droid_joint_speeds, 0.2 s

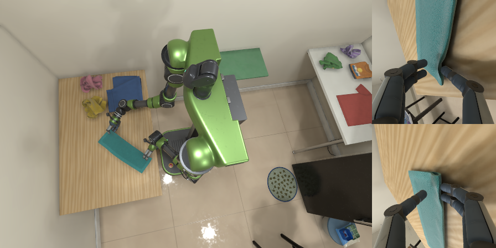R joints 12 1 68 92 -55 72, 569 -155 36, 46 45 -77, -55 -54 -64, 27, tips 0 -23 146, 12 21 146, -12 21 146. L joints -55 -15 97 -10 -84 101, 331 86 36, 54 54 -64, -45 -45 -77, 27, tips 0 23 145, 12 -21 146, -12 -21 146. Torso joints 747. Base. Camera 210 297 1524, -14 -27 -95, -98 19 9

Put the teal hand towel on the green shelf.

[0.06, -0.06, 0.10, -0.05, -0.05, 0.05, 0.79, 0.000, 0.008, -0.002, 0.000, -0.008, 0.000, 0.000, -0.005, 0.000, -0.09, 0.00, 0.02, 0.00, -0.04, 0.08, 0.78, 0.000, -0.007, 0.000, 0.000, 0.008, 0.004, 0.000, 0.007, 0.001, 0.000, 0.000, 0.000, 0.00]
